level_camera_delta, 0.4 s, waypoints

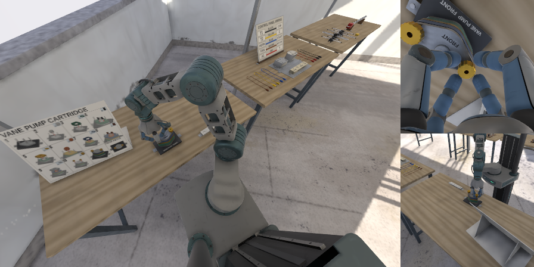R -237 608 391, 0 100 0, -86 0 -51, 32, tips 0 -26 157, 26 0 157, 0 25 157, -25 0 158. Base. Camera 719, 0 83 56, 100 0 0

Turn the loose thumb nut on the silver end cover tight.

R500499501500391500501t500501500i500500500m500500499r500500500 B500500500
